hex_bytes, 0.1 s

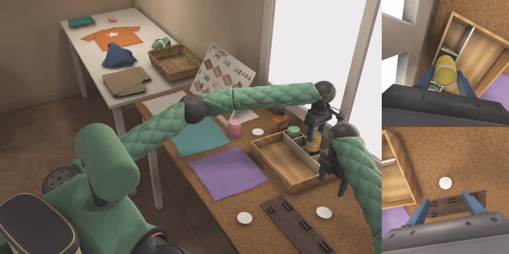R 443 904 881, 0 100 0, 44 0 -90, 79. L 473 923 1179, 1 100 1, -83 1 -56, 53. Base. Camera 1057, -2 59 81, 100 4 0

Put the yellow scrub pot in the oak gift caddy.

80080080080080080048A80480180E8008008009C4800800800
